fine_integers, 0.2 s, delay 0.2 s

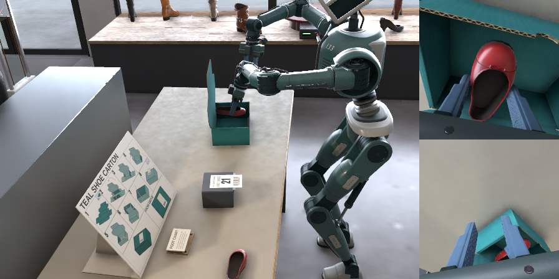R 441 -260 193, 11 22 -97, -87 49 1, 35. L 521 -42 91, 34 2 -94, -1 100 1, 51. Base. Camera 394 1808 1060, 11 -85 -52, -99 -9 -7
44141,-26025,19288,-14707,25297,1995,3504,52139,-4187,9071,-143,27960,210,5084,0,0,0

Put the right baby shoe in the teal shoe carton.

44136,-26041,19293,-14705,25296,1995,3504,51996,-4091,3388,-48,27947,192,4595,1,-8,-3
